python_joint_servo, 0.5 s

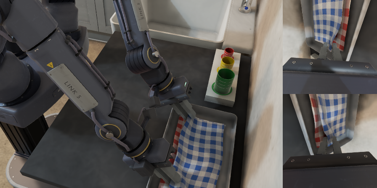R joints -6 41 -22 103 -32 -5 -70, 602 -275 43, 63 0 -78, 78 1 63, 14. L joints -32 62 0 85 -82 35 7, 601 -68 43, 63 1 -78, -78 -1 -63, 13. Torso joints 515. Base. Camera 630 -592 676, -21 65 -73, 95 31 0
right.servo_j([-0.107, 0.716, -0.383, 1.795, -0.564, -0.079, -1.217])
right.gripper.move(0.014)
left.servo_j([-0.567, 1.079, -0.007, 1.477, -1.427, 0.602, 0.121])
left.gripper.move(0.013)
torso.move(0.515)
base.move(0.000, 0.000, 0.000)

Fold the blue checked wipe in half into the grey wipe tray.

right.servo_j([-0.138, 0.613, -0.397, 1.891, -0.574, -0.045, -1.222])
right.gripper.move(0.022)
left.servo_j([-0.593, 0.997, 0.019, 1.567, -1.379, 0.638, 0.108])
left.gripper.move(0.022)
